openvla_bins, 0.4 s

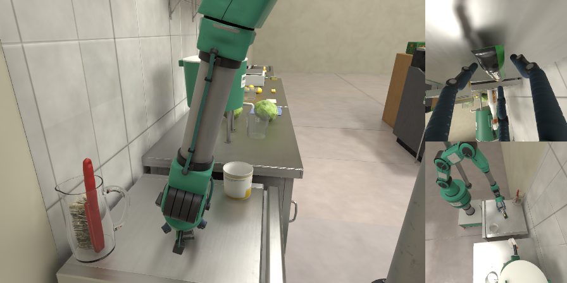R -88 233 843, -10 38 92, -80 52 -31, 90. Camera 522, -1 -93 -37

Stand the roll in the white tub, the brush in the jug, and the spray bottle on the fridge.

128 128 128 128 128 128 109
